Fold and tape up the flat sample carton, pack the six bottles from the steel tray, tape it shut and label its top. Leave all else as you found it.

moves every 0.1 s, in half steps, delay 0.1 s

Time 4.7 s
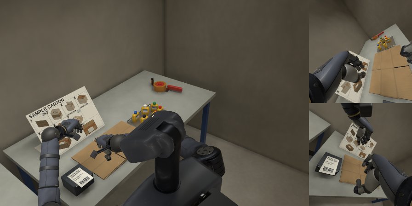C533 R435713471483596522441472576029t516517607i516578608m506544574r490540566l478539559e514706490 L400705498508590543483544412010t515465624i521440625m504441625r488440622l472438609e402713389

R502458500e500458500 L502458500e500458500
R500458500e500458500 L502458500e500460498
R500460500e500460500 L500458500e500460498
R500462500e500460500 L500460500e500462500
R500466498e502464500 L500464500e501464498
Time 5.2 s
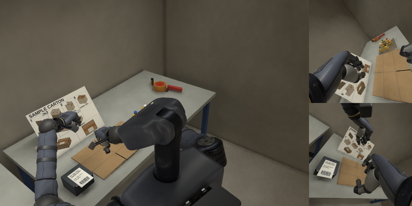C533 R435702471483596522441472576029t516517607i516578608m506544574r490540566l478539559e515695490 L400694498508590543484544412010t515465624i521440625m504441625r488440622l472438609e402702389

R500472500e504466499 L500472500e503468495
R500482500e504478499 L500484500e503480495
hold
L500500500
hold
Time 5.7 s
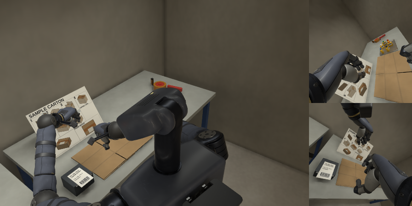C533 R435697471483596522441472576029t516517607i516578608m506544574r490540566l478539559e515688490 L400690498508590543483544412010t515465624i521440625m504441625r488440622l472438609e402696389

hold
R501498498
B500500499
B500500493
B500500484
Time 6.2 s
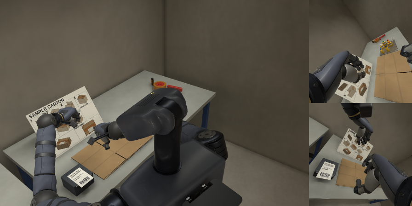C533 R435697471483596522442472576029t516517607i516578608m506544574r490540566l478539559e515688490 L400689498508590543483544412010t515465624i521440625m504441625r488440622l472438609e402696389

B500500474
R503500503 L505500503 B501500466
B501500458
R502500501 B501500450
B500500442
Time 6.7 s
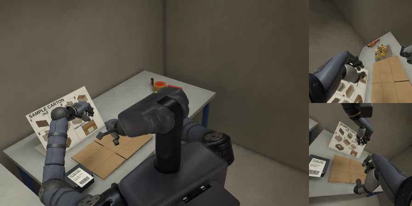C533 R447697481486596524451472583029t516517607i516578608m506544574r490540566l478539559e527688490 L417690511513590542473544414010t515465624i521440625m504441625r488440622l472438609e405696401

L502498500 B501500435
R504498501 L504498501 B501500430
B501500426
B501500422
B501500419
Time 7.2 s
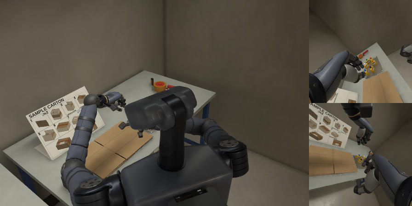C533 R478697495492596526473473592029t516517607i516578608m506544574r490540566l478539559e556688483 L456690532523590537452544424010t515465624i521440625m504441625r488440622l472438609e416696427

B501500417
B501500417
B501500417
B501500419
B501500421
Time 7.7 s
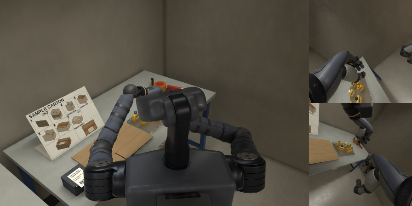C533 R518697500501596527503473596029t516517607i516578608m506544574r490540566l478539559e589688466 L508690543533590528431544442010t515465624i521440625m504441625r488440622l472438609e438696455

B501500425
B501500429
B501500435
B501500442
B501500449
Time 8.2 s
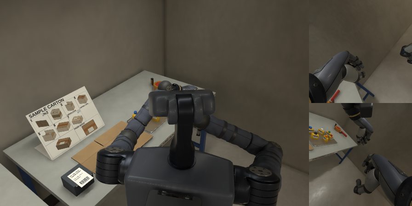C533 R552697496508596526528473592029t516517607i516578608m506544574r490540566l478539559e612688443 L554689539539590518418543462010t515465624i521440625m504441625r488440622l472438609e464696473

B501500456
R496500501 L496500501 B500500465
B500500474
B500500483
R496498501 L494498501 B500500492
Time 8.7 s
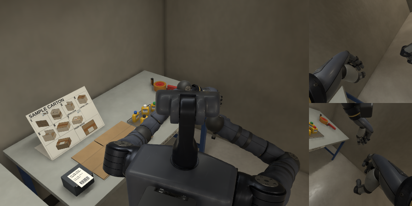C533 R568697490511596525540472587029t516517607i516578608m506544574r490540566l478539559e622688428 L576689533542590513414544473010t515465624i521440625m504441625r488440622l472438609e480696480

B503500499
B509500501
B517500502
L503504503 B525500502
B533500502
